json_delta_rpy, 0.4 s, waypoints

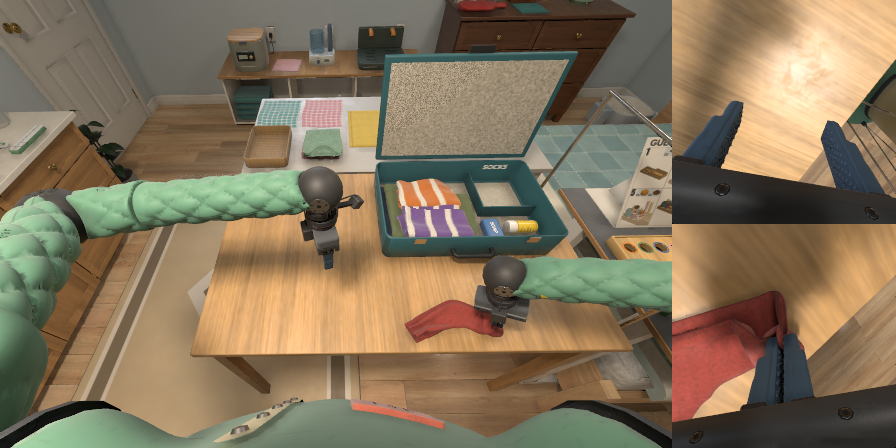R 393 -440 849, -14 -28 -95, -43 -85 31, 3. L 507 14 1022, 0 0 -100, -96 -27 0, 71. Base. Head 0 52. Camera 121 -23 1620, 62 1 -79, 0 -100 -1

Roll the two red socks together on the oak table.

{"right": {"position": {"x": 5.2, "y": 11.0, "z": -0.9}, "rotation": {"roll": -4.9, "pitch": 2.4, "yaw": -0.1}}, "left": {"position": {"x": -0.5, "y": 0.8, "z": 0.0}, "rotation": {"roll": -0.1, "pitch": 0.0, "yaw": 0.0}}, "base": {"forward": 0.0, "left": -0.1, "turn_left": 0.0}}
